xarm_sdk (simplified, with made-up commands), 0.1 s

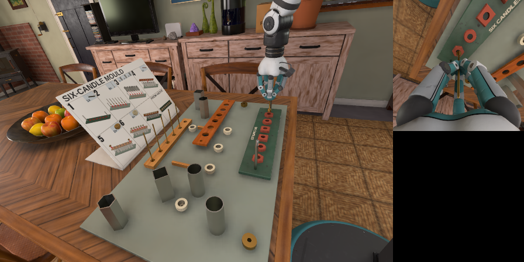R 464 -187 114, 0 0 -100, 99 -12 0, 0, tips 0 -7 148, 8 -2 147, 6 7 148, -3 7 150, -8 -1 147. Base. Camera 275 525 455, 52 -64 -56, -82 -56 -12
arm.set_servo_cartesian([464.5, -186.9, 114.3, -179.8, -0.1, 82.9])
arm.set_gripper_position(0)
arm.move_thumb(0.0, -7.2, 148.1)
arm.move_index(8.0, -2.2, 147.0)
arm.move_middle(5.6, 6.6, 147.7)
arm.move_ring(-3.0, 7.1, 150.5)
arm.move_little(-8.1, -1.5, 146.8)
base.move(0.0, 0.0, 0.0)

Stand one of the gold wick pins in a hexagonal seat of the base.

arm.set_servo_cartesian([463.9, -188.0, 109.1, -179.7, 0.0, 83.0])
arm.move_thumb(0.0, 0.3, 144.2)
arm.move_index(3.9, -0.5, 144.7)
arm.move_middle(0.4, 0.9, 143.4)
arm.move_ring(2.9, -2.8, 144.8)
arm.move_little(-2.6, -1.1, 144.0)
base.move(-0.1, -0.2, 0.0)
